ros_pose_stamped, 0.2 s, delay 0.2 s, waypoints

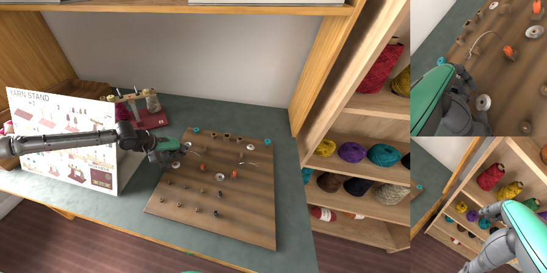R 352 -371 435, 0 1 -100, 100 0 0, 96, tips 15 -12 123, 21 106 124, 4 106 125, -13 107 122, -28 104 102. L 457 212 21, -4 -7 -100, -83 55 0, 25, tips 16 -20 106, 16 -74 107, 7 -44 74, -10 -40 66, -22 -39 60. Base. Head 12 39. Camera 126 18 508, 70 17 -70, 21 -98 -2
right_pose: {position: {x: 0.3522, y: -0.3710, z: 0.4355}, orientation: {x: -0.708, y: -0.706, z: -0.001, w: 0.002}}
right_gripper: {position: 0.0960}
right_thumb: {thumb_x: 0.0149, thumb_y: -0.0121, thumb_z: 0.1230}
right_index: {index_x: 0.0211, index_y: 0.1057, index_z: 0.1242}
right_middle: {middle_x: 0.0040, middle_y: 0.1064, middle_z: 0.1253}
right_ring: {ring_x: -0.0125, ring_y: 0.1067, ring_z: 0.1216}
right_little: {little_x: -0.0281, little_y: 0.1044, little_z: 0.1022}
left_pose: {position: {x: 0.4569, y: 0.2121, z: 0.0210}, orientation: {x: 0.473, y: -0.880, z: 0.019, w: 0.034}}
left_gripper: {position: 0.0246}
left_thumb: {thumb_x: 0.0162, thumb_y: -0.0195, thumb_z: 0.1065}
left_index: {index_x: 0.0164, index_y: -0.0745, index_z: 0.1073}
left_middle: {middle_x: 0.0066, middle_y: -0.0437, middle_z: 0.0737}
left_ring: {ring_x: -0.0100, ring_y: -0.0404, ring_z: 0.0660}
left_little: {little_x: -0.0215, little_y: -0.0389, little_z: 0.0596}
base: {forward: 0.0000, left: 0.0000, turn_left: 0.000}
head: {pan: 0.214, tilt: 0.675}

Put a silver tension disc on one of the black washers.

right_pose: {position: {x: 0.3520, y: -0.3699, z: 0.4346}, orientation: {x: -0.707, y: -0.707, z: 0.000, w: 0.000}}
right_thumb: {thumb_x: 0.0149, thumb_y: -0.0120, thumb_z: 0.1231}
right_index: {index_x: 0.0211, index_y: 0.1056, index_z: 0.1242}
right_ring: {ring_x: -0.0126, ring_y: 0.1067, ring_z: 0.1216}
left_pose: {position: {x: 0.4569, y: 0.2121, z: 0.0070}, orientation: {x: 0.476, y: -0.878, z: 0.020, w: 0.035}}
left_gripper: {position: 0.0242}
left_thumb: {thumb_x: 0.0161, thumb_y: -0.0195, thumb_z: 0.1065}
left_index: {index_x: 0.0163, index_y: -0.0745, index_z: 0.1073}
left_middle: {middle_x: 0.0066, middle_y: -0.0437, middle_z: 0.0735}
left_ring: {ring_x: -0.0101, ring_y: -0.0402, ring_z: 0.0652}
left_little: {little_x: -0.0212, little_y: -0.0389, little_z: 0.0597}
base: {forward: 0.0000, left: -0.0001, turn_left: 0.000}
head: {pan: 0.217, tilt: 0.675}
